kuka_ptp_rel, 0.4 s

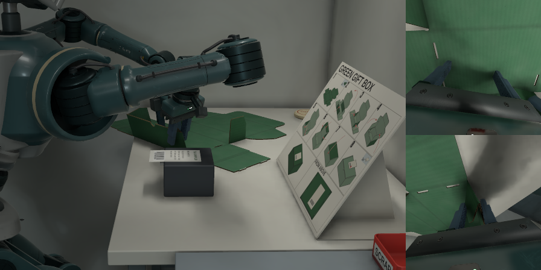R joints 107 40 -110 114 -80 58 -21, 420 -81 47, 8 31 -95, -100 -1 -9, 33. L joints 104 17 -114 88 -80 68 -127, 498 42 16, 11 -3 -99, -26 -97 0, 97. Torso joints 249. Base. Camera -475 -1098 487, 66 68 -30, 72 -69 2

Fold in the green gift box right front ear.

R: PTP_REL {A1 0.45, A2 -0.54, A3 0.69, A4 -0.50, A5 1.17, A6 0.89, A7 -0.29}
R: GRIP(6.2)
L: PTP_REL {A1 0.07, A2 0.05, A3 -0.01, A4 0.15, A5 -0.03, A6 -0.02, A7 0.09}
L: GRIP(97.6)
